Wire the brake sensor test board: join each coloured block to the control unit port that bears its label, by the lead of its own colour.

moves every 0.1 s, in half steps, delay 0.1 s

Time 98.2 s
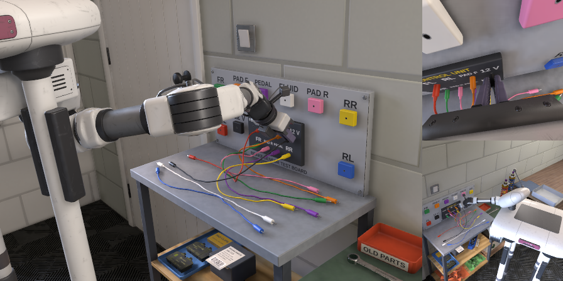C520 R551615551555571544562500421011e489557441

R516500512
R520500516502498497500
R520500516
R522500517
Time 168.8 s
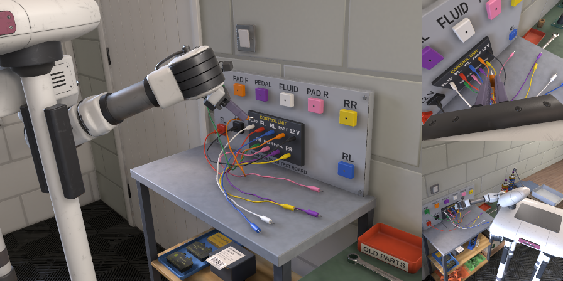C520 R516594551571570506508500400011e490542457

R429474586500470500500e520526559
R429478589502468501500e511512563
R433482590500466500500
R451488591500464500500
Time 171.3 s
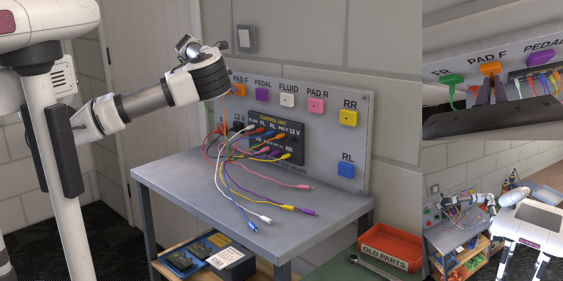C520 R512586600555571544563500422010e495551484

hold
R508500506
R514500511
R519500515501500498500
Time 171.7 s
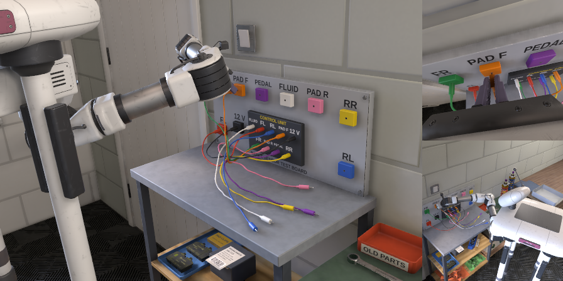C520 R512586601556571544562500422010e495551485

R519500515502500497500
R519500515
R519500515505500497500
hold
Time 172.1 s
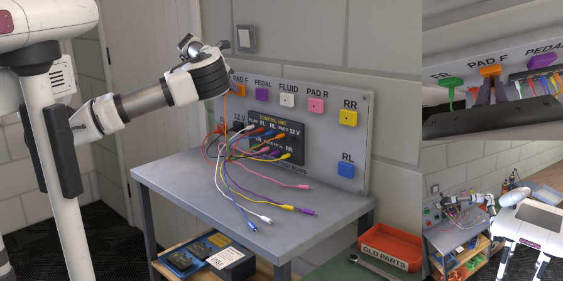C520 R513586601555571543563499422010e495551486

hold
R513500510
R508500506504500498500
R502500501
R498500499501500498500
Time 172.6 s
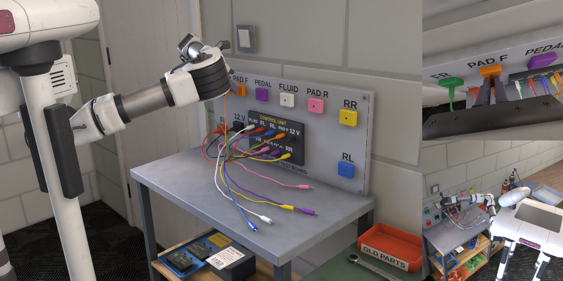C520 R513586601555571544563500422010e495551485

R497500498
hold
hold
R500498500500500500500
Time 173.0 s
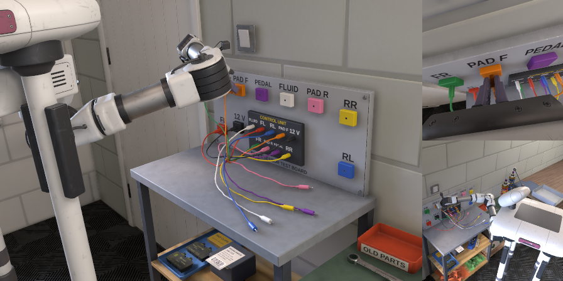C520 R513586601556570545563500422010e495551485

hold
hold
hold
R498500499500500500513
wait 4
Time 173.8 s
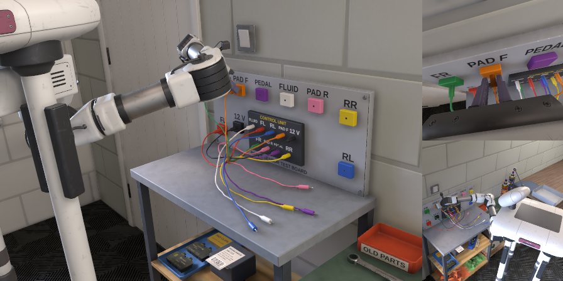C520 R513586601555570545563500422019e495551485

hold
hold
hold
R491484493
R482466481499502502500
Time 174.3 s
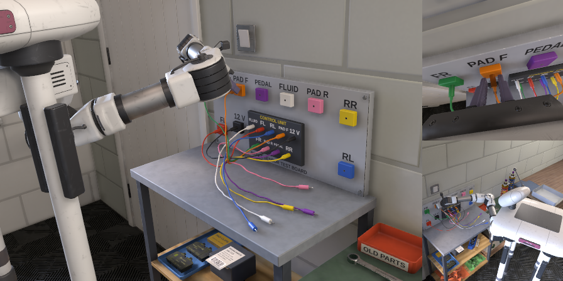C520 R513586601555570545563500422023e495551485

R479448463499506502500
R482444445500514500500
R500458423500526500500
R518480407500534500500
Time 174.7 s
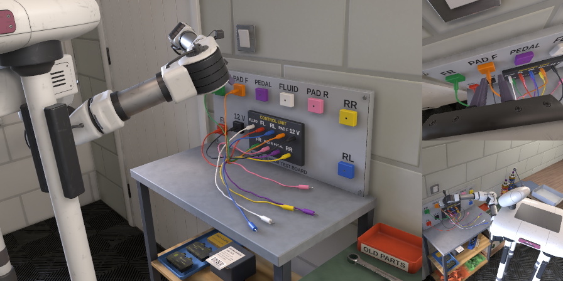C520 R509576592558570541557500418023e494545480

R531494397500540500500
R532496395500542500500
R531496397499542502500
R531498397499542502500
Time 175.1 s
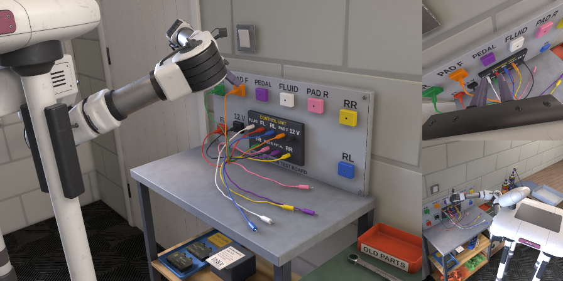C520 R515574571567570523532501405023e492541469

R529498396497542500500
R529496396498542499500
R531500397500540500500
R531508397500540500500
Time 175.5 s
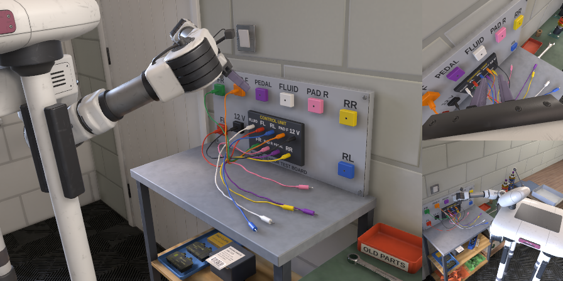C520 R521574552571571505506500400023e489538459

R531520400499542502500
R532532405497542500500
R534546412498538499500
R535558418500536500500
